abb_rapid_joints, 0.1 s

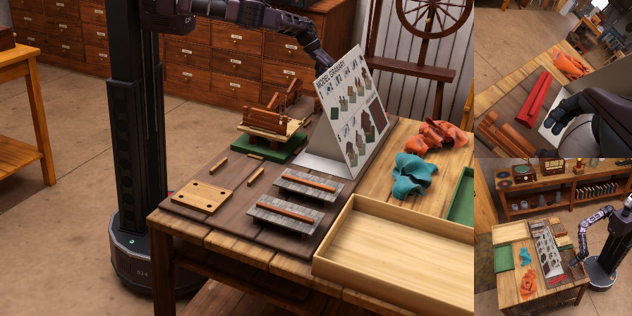R joints 86 0 -108 66 54 -66 89, 602 82 128, 0 0 -100, 99 -14 0, 25, tips 13 21 105, 20 58 105, 6 58 105, -9 33 55, -18 33 50. Torso joints 748. Base. Camera 834 -1676 778, -26 83 -49, 95 31 3
MoveAbsJ [85.9,-0.2,-108.4,66.0,54.5,-65.9,89.0], vmax, fine, tool0;
g_MoveTo 24.9;
Set_thumb [13.0,20.7,104.7];
Set_index [19.9,58.1,105.3];
Set_middle [5.6,58.3,105.1];
Set_ring [-8.5,33.5,55.1];
Set_little [-18.1,32.6,50.2];
Set_torso [748.4];
Set_base [0.0,0.0,0.0];

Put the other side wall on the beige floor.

MoveAbsJ [82.6,-2.2,-107.4,62.0,51.8,-66.5,89.2], vmax, fine, tool0;
g_MoveTo 25.2;
Set_thumb [13.0,19.9,104.7];
Set_ring [-8.6,33.5,54.4];
Set_little [-17.8,32.5,50.2];
Set_torso [751.3];
Set_base [0.0,-0.2,0.0];
